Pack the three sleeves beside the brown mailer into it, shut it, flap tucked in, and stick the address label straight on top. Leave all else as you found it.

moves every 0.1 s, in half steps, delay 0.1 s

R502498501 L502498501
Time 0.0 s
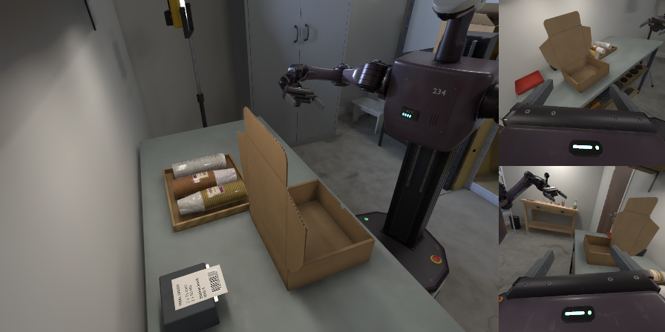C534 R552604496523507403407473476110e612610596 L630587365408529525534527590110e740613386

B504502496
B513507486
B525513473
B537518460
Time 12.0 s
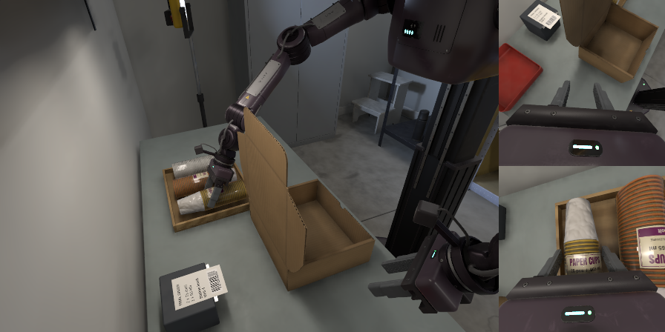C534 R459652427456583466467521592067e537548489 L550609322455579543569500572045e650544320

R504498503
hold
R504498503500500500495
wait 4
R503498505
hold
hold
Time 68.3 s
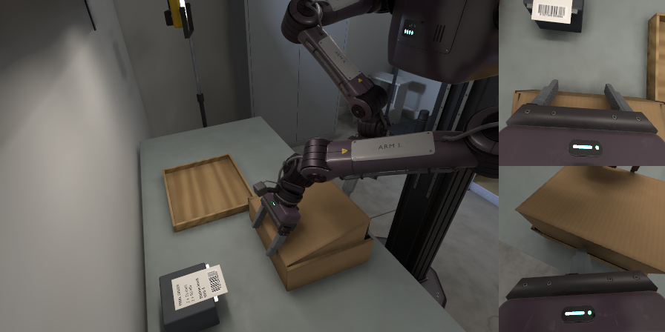C534 R560636401460581457427500568000e538529464 L501643375454587484468500595090e596559346

R521484511
R523466511
R515452508
R502438502
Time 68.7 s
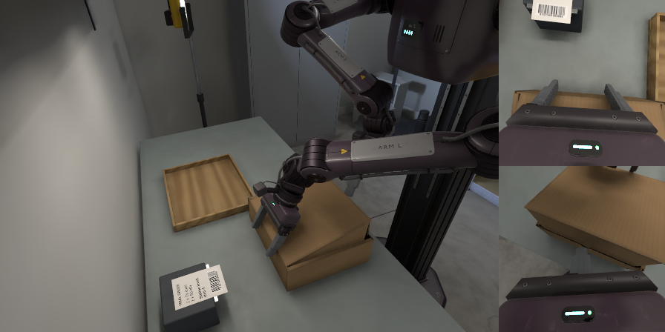C534 R564630402460581457427500568000e537529467 L501643375454587484468500595090e596559346

R490430499
R479442495
R469464491
R456490485
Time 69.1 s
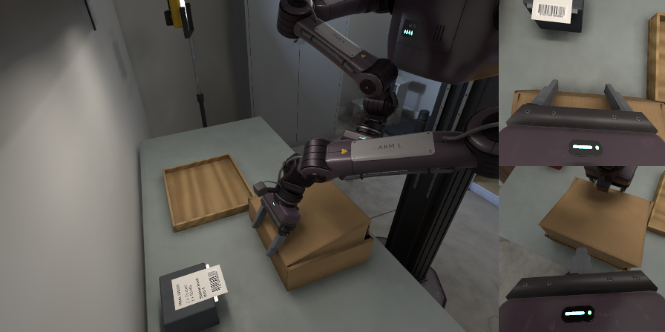C534 R560618401460581457427500569000e534524471 L501643375454587484468500595090e596559346

R444508482
R450514485
R463510489
R482504495
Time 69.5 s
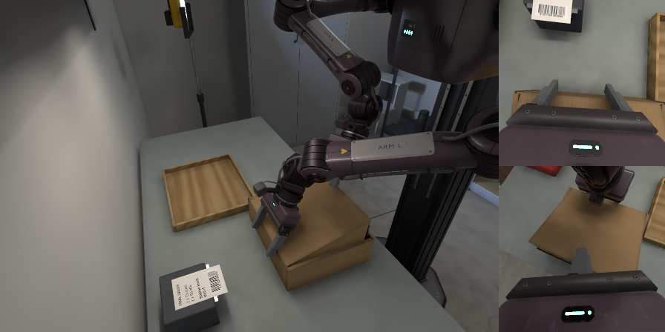C534 R549620397460581457427500569000e533521474 L501643375454587484468500595090e596559346

R496500499
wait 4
R504498503
hold
hold
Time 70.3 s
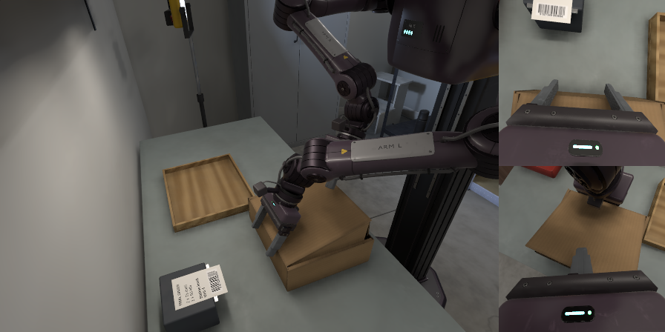C534 R548620397460581457427500569000e533521474 L501643375454587484468500595090e596559346

hold
R510520503
R515540506
R515548506e509522483
R511548506 L502496500500498500500
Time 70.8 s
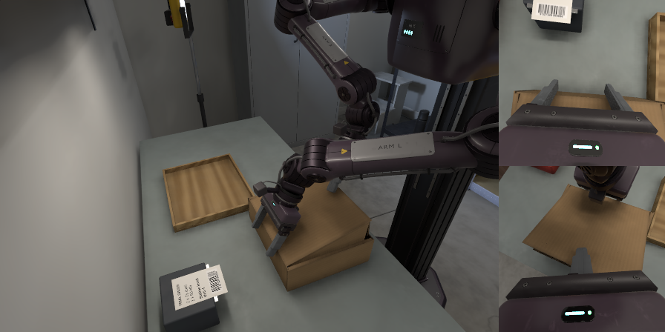C534 R550626397460581457427500569000e534524472 L501643375454587484468500595090e596559346

R509548505 L496478499504494503500
R507544505 L490458499509488507460
R506536503 L482444495515482510460
R506528503e504522501 L481442491516476512460
